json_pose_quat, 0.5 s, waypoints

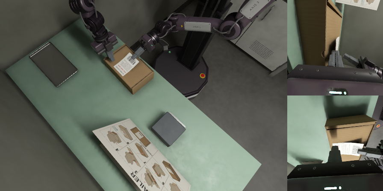R 554 -182 123, 5 34 -94, -99 14 -1, 0. L 461 -117 93, 95 -11 -30, 30 -3 95, 0. Base. Camera 814 243 902, -26 -21 -94, -66 75 1
{"right": {"position": [0.554, -0.182, 0.123], "rotation": [0.134, -0.647, 0.742, 0.113], "gripper": 0.000}, "left": {"position": [0.461, -0.117, 0.093], "rotation": [0.440, 0.602, 0.538, 0.393], "gripper": 0.000}, "base": [0.000, 0.000, 0.000]}

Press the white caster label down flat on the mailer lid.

{"right": {"position": [0.557, -0.149, 0.095], "rotation": [0.129, -0.656, 0.735, 0.118]}, "left": {"position": [0.462, -0.117, 0.094], "rotation": [0.439, 0.603, 0.538, 0.393], "gripper": 0.013}}
